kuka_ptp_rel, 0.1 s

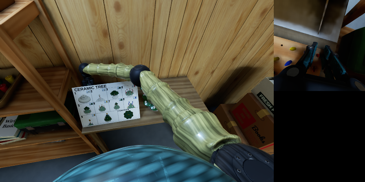R joints 75 1 82 45 102 85 52, 840 118 54, -34 6 -94, 16 99 0, 24. Torso joints 743. Base. Head -19 49. Camera 124 -25 847, 62 -21 -76, -32 -95 0

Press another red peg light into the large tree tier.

PTP_REL {A1 -0.01, A2 -0.03, A3 0.00, A4 -0.07, A5 0.00, A6 0.01, A7 -0.03}
